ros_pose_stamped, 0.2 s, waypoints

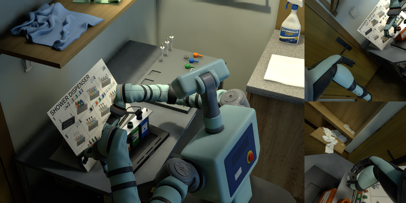R 473 101 125, 0 0 -100, 21 98 0, 23, tips 13 21 104, 20 57 105, 5 57 105. L 302 384 315, 0 0 -100, -100 0 0, 81, tips 13 10 103, 18 -89 104, 3 -90 105. Base. Camera -395 1083 1329, 44 -65 -61, -84 -55 -2
right_pose: {position: {x: 0.4728, y: 0.1013, z: 0.1251}, orientation: {x: -0.105, y: -0.994, z: 0.002, w: 0.002}}
right_gripper: {position: 0.0232}
right_thumb: {thumb_x: 0.0128, thumb_y: 0.0212, thumb_z: 0.1042}
right_index: {index_x: 0.0202, index_y: 0.0575, index_z: 0.1048}
right_middle: {middle_x: 0.0052, middle_y: 0.0567, middle_z: 0.1054}
left_pose: {position: {x: 0.3021, y: 0.3837, z: 0.3150}, orientation: {x: 0.707, y: -0.707, z: 0.000, w: 0.001}}
left_gripper: {position: 0.0806}
left_thumb: {thumb_x: 0.0127, thumb_y: 0.0103, thumb_z: 0.1033}
left_index: {index_x: 0.0178, index_y: -0.0890, index_z: 0.1043}
left_middle: {middle_x: 0.0034, middle_y: -0.0895, middle_z: 0.1052}
base: {forward: 0.0000, left: 0.0000, turn_left: 0.000}

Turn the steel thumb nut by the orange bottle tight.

right_pose: {position: {x: 0.4730, y: 0.1014, z: 0.1253}, orientation: {x: -0.118, y: -0.993, z: 0.001, w: 0.003}}
right_gripper: {position: 0.0139}
right_thumb: {thumb_x: 0.0133, thumb_y: 0.0305, thumb_z: 0.1018}
right_index: {index_x: 0.0192, index_y: 0.0547, index_z: 0.1044}
right_middle: {middle_x: 0.0052, middle_y: 0.0518, middle_z: 0.1034}
left_pose: {position: {x: 0.3021, y: 0.3837, z: 0.3149}, orientation: {x: 0.707, y: -0.707, z: 0.000, w: 0.001}}
